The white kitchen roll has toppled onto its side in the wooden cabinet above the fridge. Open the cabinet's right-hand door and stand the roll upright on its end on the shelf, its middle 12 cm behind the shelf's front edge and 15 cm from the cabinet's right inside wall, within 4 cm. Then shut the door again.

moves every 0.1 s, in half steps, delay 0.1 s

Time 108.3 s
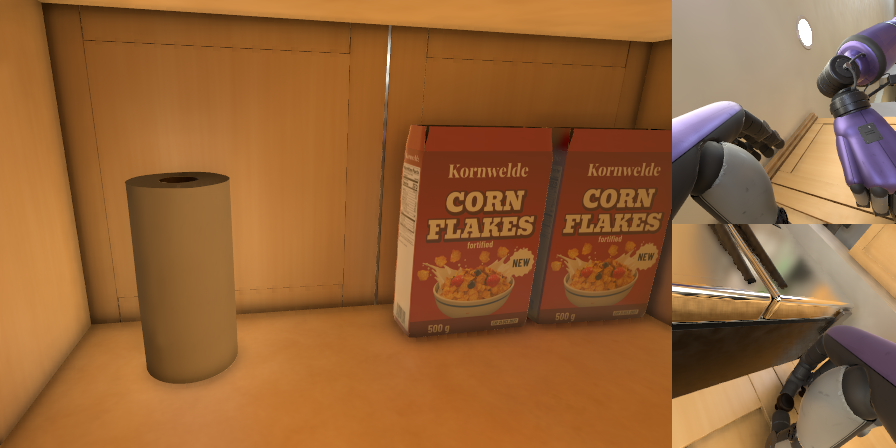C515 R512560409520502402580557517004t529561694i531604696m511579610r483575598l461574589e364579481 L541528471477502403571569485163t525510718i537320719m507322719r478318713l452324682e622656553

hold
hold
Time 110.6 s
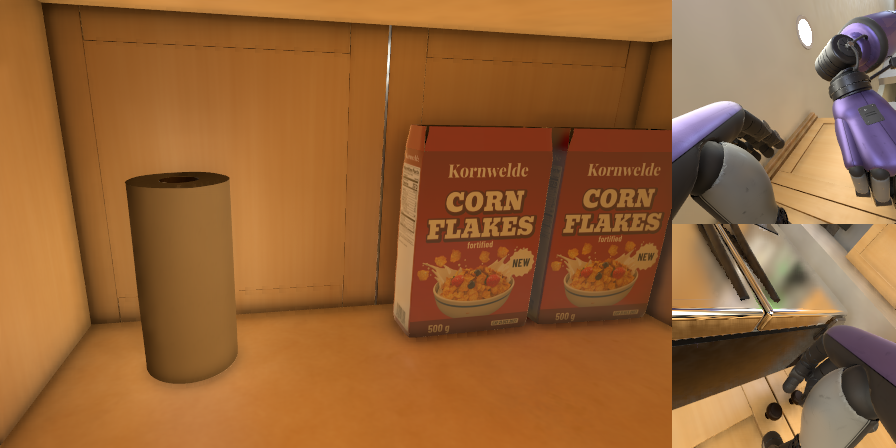C515 R508561421520499402581557516042t525536709i526632712m511576629r483571610l462568602e360578481 L541528470477502403571569485163t525510718i537320719m507322719r478318713l452324682e622656553

R457492589t502502499m500500501r500500504
R459494571r500500504
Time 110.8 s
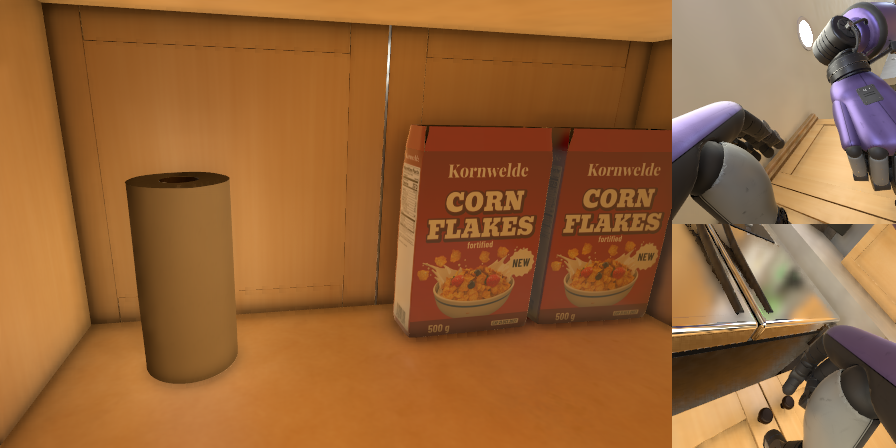C515 R503560431520498402581557516038t525537707i526626709m511576629r483571612l463569603e357576482 L541528471476502403570569484163t525510718i537320719m507322719r478318713l452324682e622656552

R467500550
R479502531
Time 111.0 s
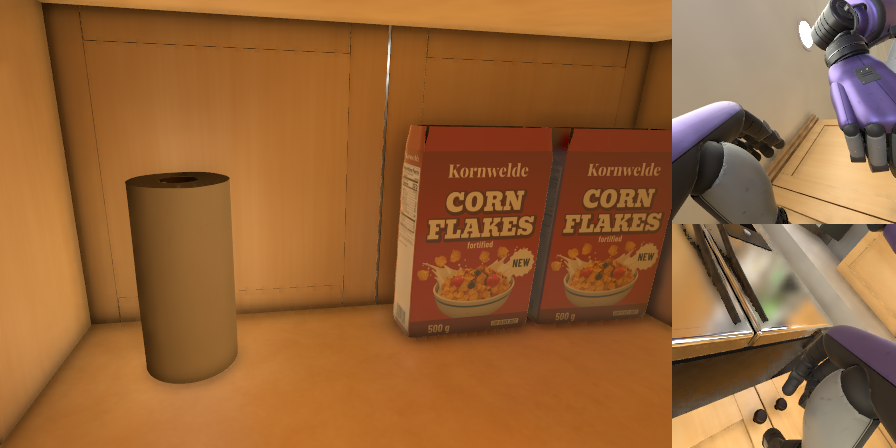C515 R499560438520498402581557516036t526538707i526626709m511576630r483571615l463568604e353575482 L540528471477502403571569484163t525510718i537320719m507322719r478318713l452324682e622656552

R489498522
R495496515
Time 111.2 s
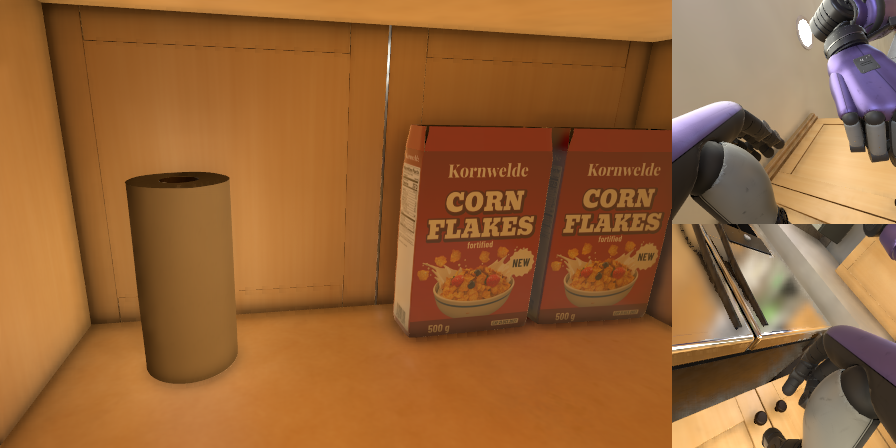C515 R497561441520499402581557516036t526539707i526626709m511576630r483571615l463568604e351574482 L541528470477502403571569485163t525510718i537320719m507322719r478318713l452324682e622656552

hold
hold
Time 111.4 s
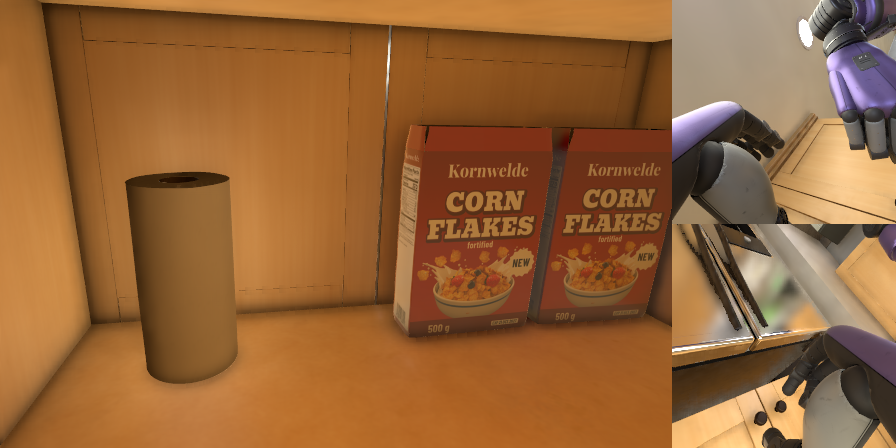C515 R497560441520499402581557516036t526539707i526626709m511576630r483571615l463568604e351574482 L541528471477502403571569484163t525510718i537320719m507322719r478318713l452324682e622656552

hold
hold
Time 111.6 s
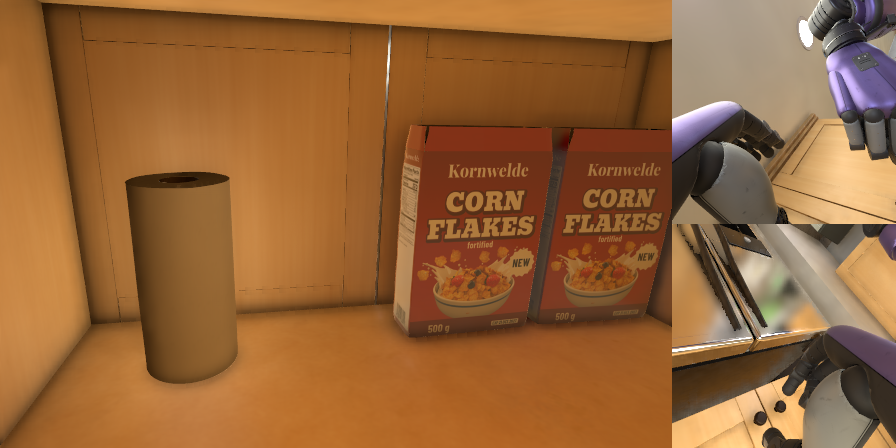C515 R497560442519500402581557516036t526539707i526626709m511576630r483571615l463568604e352574483 L541528471477502403571569485163t525510718i537320719m507322719r478318713l452324682e622656552

hold
R498496508e499510496
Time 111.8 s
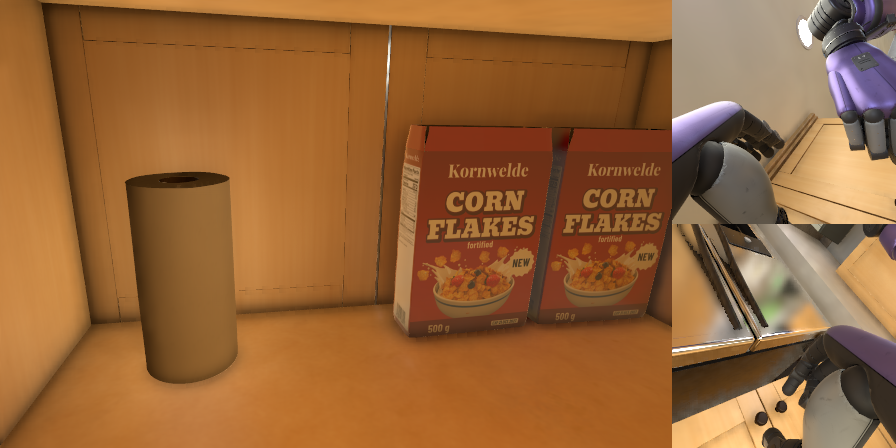C515 R497561441519500402581557516036t526539707i526626709m511576630r483571615l463568604e352574483 L541528470477502403571569485163t525510718i537320719m507322719r478318713l452324682e622656552

R498494510e499510496
R498494510
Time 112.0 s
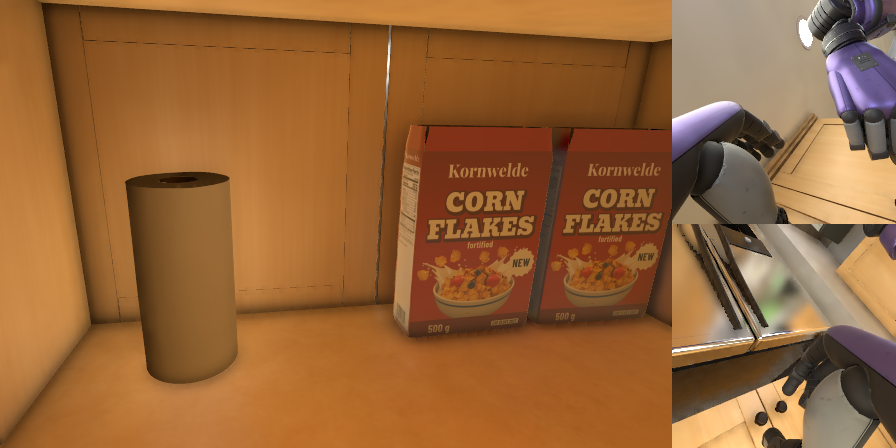C515 R497560441519500402581557515036t526539707i526626709m511576630r483571615l463568604e352573483 L541528471477502403571569485163t525510718i537320719m507322719r478318713l452324682e622656552

hold
hold
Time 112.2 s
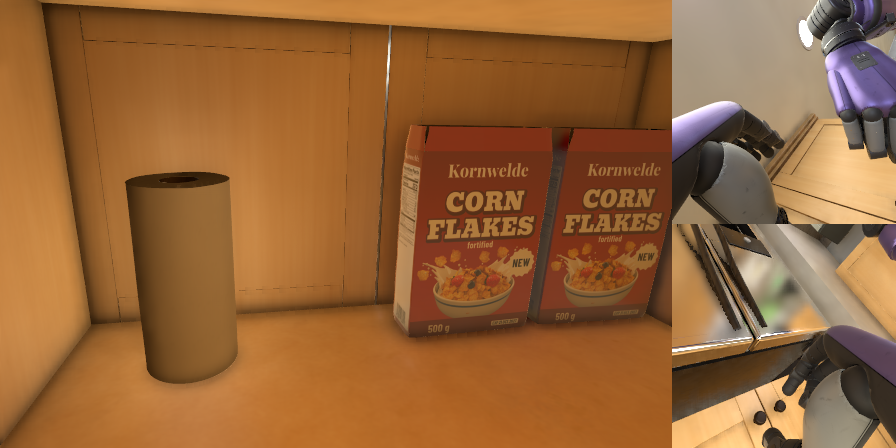C515 R496560442519500402581557515036t526539707i526626709m511576630r483571615l463568604e351572483 L541528471477502403571569485163t525510718i537320719m507322719r478318713l452324682e622656552

hold
hold
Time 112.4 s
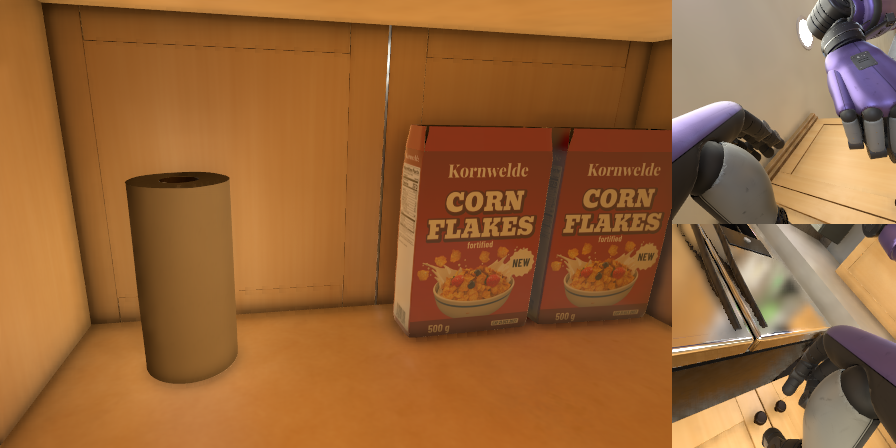C515 R496560442519500402581557516036t526539707i526626709m511576630r483571615l463568604e351572483 L541528470477502403571569485163t525510718i537320719m507322719r478318713l452324682e622656552

hold
hold
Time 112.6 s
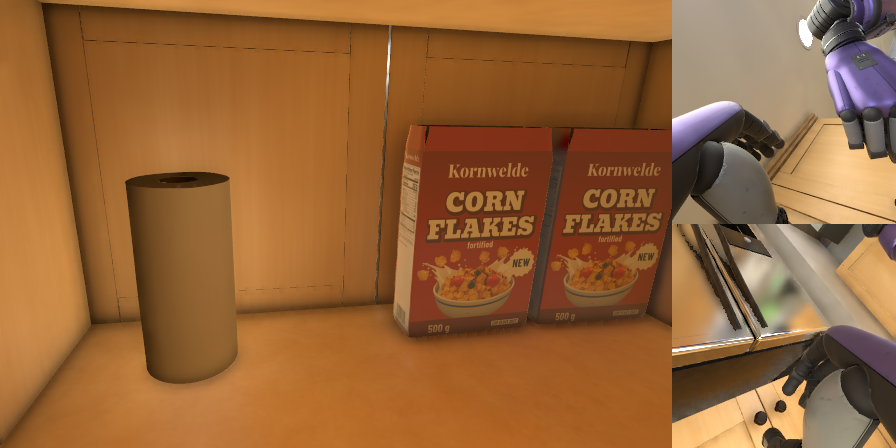C515 R496560442519500402581557516036t526539707i526626709m511576630r483571615l463568604e351573483 L541528471477502403571569485163t525510718i537320719m507322719r478318713l452324682e622656552

hold
hold
hold
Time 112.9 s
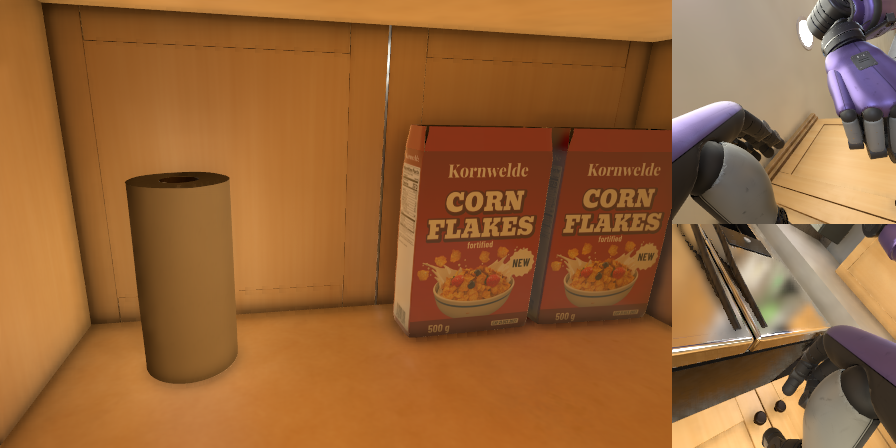C515 R496560442519500402581557516036t526539707i526626709m511576630r483571615l463568604e351572483 L541528471477502403571569485163t525510718i537320719m507322719r478318713l452324682e622656552

hold
hold
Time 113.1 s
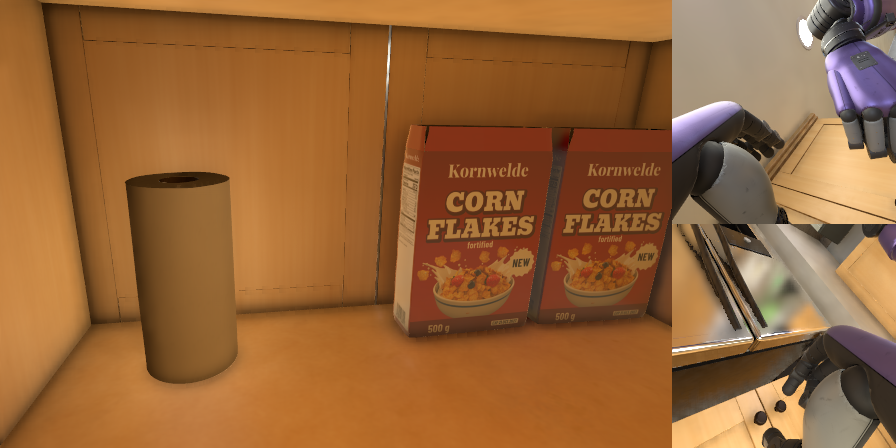C515 R496560442519500402581557516036t526539707i526626709m511576630r483571615l463568604e351573483 L541528470477502403571569485163t525510718i537320719m507322719r478318713l452324682e622656552

hold
hold
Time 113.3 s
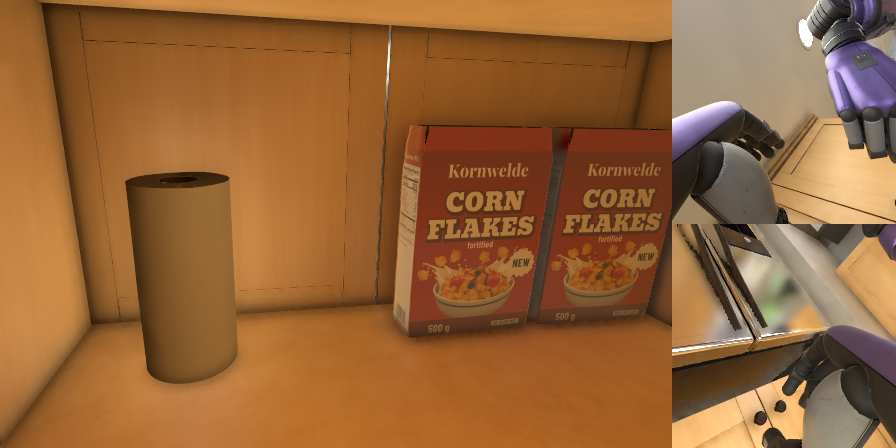C515 R496560442519500402581557516036t526539707i526626709m511576630r483571615l463568604e351573483 L541528471477502403571569485163t525510718i537320719m507322719r478318713l452324682e622656552

R501498504
hold
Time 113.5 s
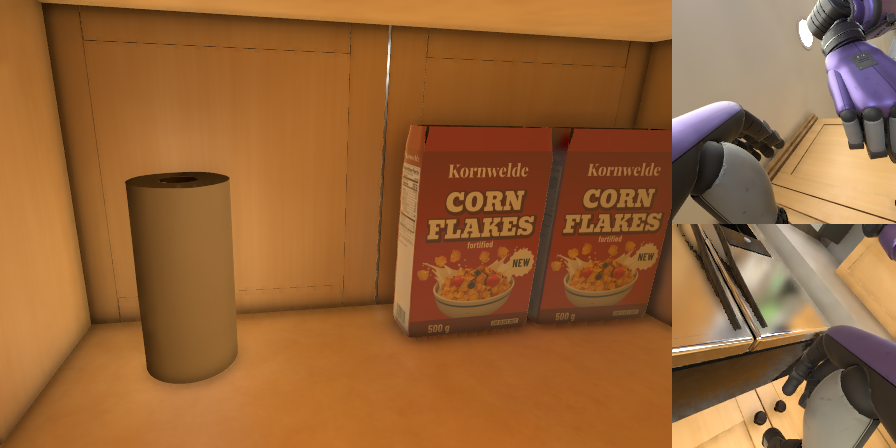C515 R496560442519500402581557516036t526539707i526626709m511576630r483571615l463568604e351573483 L541528471477502403571569485163t525510718i537320719m507322719r478318713l452324682e622656552

done
